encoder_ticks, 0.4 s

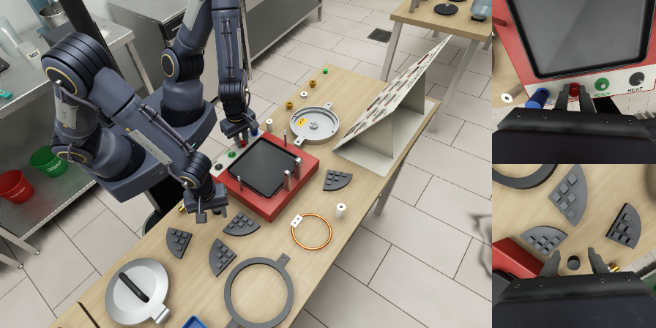R joints -36 47 -24 110 -3 32 60, 418 -86 909, 0 0 -100, -64 -76 0, 54. L joints -5 29 1 137 -53 26 39, 302 179 908, 0 0 -100, -28 -96 0, 19. Torso joints 580. Base. Camera 848 -300 1692, -47 41 -78, 76 64 -12
1643,2581,1774,3298,2014,2412,2736,54,1995,2378,2056,3602,1445,2342,2497,19,580,0,0,2048

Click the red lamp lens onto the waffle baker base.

1643,2582,1774,3298,2014,2411,2735,54,1996,2377,2057,3603,1447,2342,2496,31,580,0,0,2048
